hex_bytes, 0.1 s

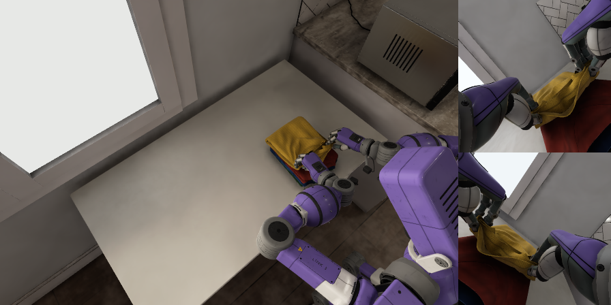R 399 1005 615, -34 88 34, -64 -48 60, 0, tips 16 36 125, 21 52 126, 2 50 126, -13 47 121. L 279 1006 525, -26 88 40, 40 48 -78, 2, tips 16 -35 125, 22 -52 126, 6 -53 127, -13 -47 122. Base. Camera 1114, 0 87 50, 100 1 0

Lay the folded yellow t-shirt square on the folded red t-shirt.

8227EA8127E68057EAFFF8008008008008008008008008008008008008068298128037F9805FFF800800800800800800800800800800800800800800800
